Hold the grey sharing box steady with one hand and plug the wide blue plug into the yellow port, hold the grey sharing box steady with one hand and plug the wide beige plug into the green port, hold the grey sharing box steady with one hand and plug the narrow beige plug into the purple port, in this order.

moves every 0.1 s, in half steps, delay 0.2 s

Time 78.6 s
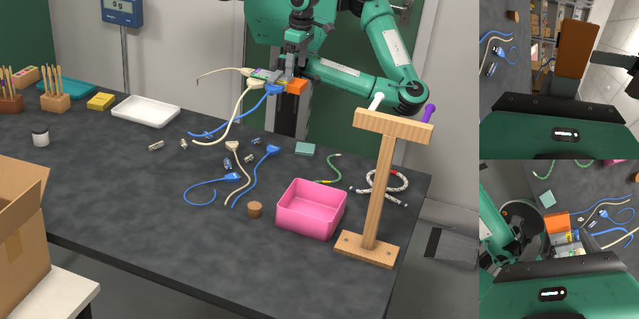C532 R549680654498600500452499412079e480596709 L532692648456500410500400500026e644708677

hold
R500498502
R500500502
R499512504
R499524504500500498500
R499538504
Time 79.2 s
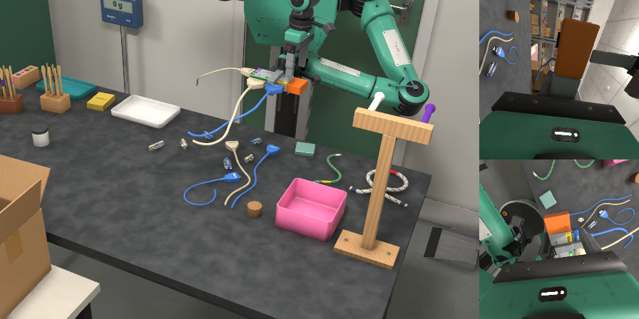C532 R549681654499600500452499412079e480596708 L532692648456500410500400500026e644708677

R499546504498502498500
R499544504
R499534504
R500524502
R500516502
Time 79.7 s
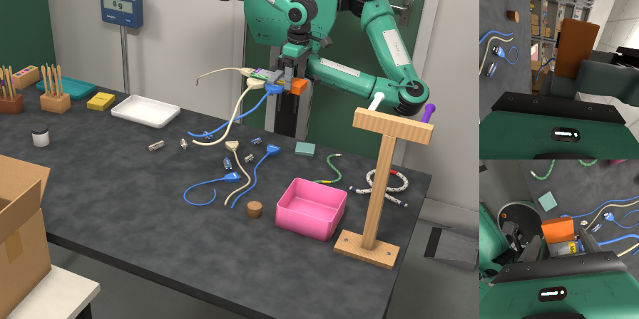C532 R549693654500600500451500413079e480601705 L532692648456500410500400500026e644708677

R497508504
R497500504
hold
R500496502500500500460
R500498502500500500460
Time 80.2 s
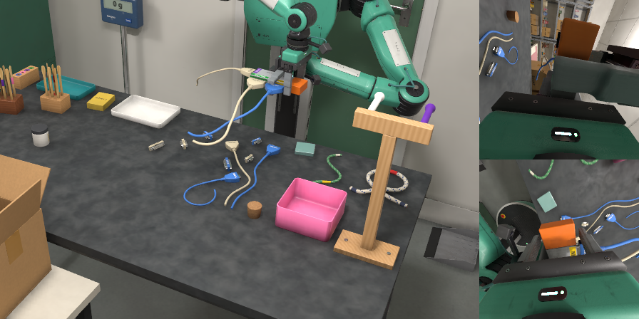C532 R549695654500600500451500413079e480602704 L532692648456500410500400500026e644708677

R500498502500500500460
R499498504500500500460
R499498504500500500490
R499498504500500500490
R499498504500500500490
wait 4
L498498502500500500518
hold
hold
hold
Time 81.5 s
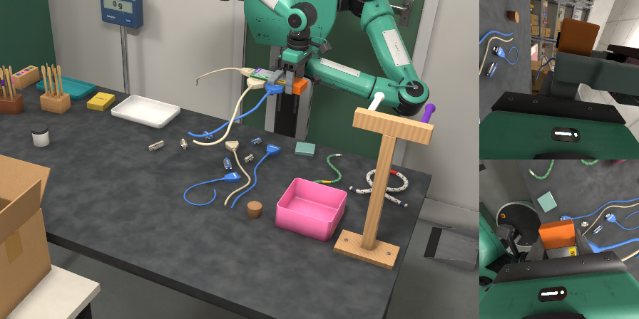C532 R549695654500600500451500413058e480602704 L532692648457500410500400500026e644708677

L500496502
hold
hold
L498498502
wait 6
L504498511500500500506
L508498522
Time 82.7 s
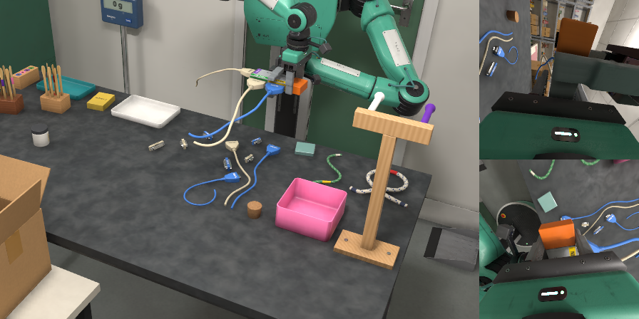C532 R550695654500600500451500413058e480602704 L532691648456500410500400500044e644708677

L511498527
L510498524
hold
L499498506
hold
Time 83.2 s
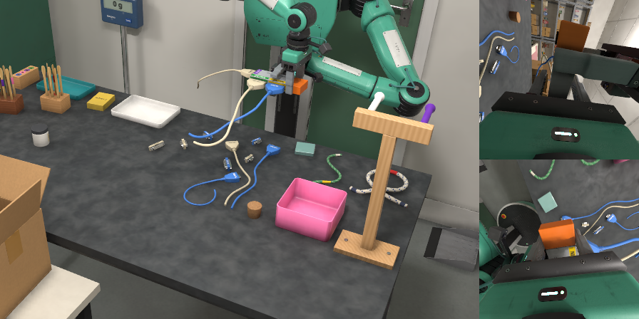C532 R550695654501600500451500413058e480602704 L535691653456500410500400500050e645709678

hold
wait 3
L497500504
hold
hold
hold
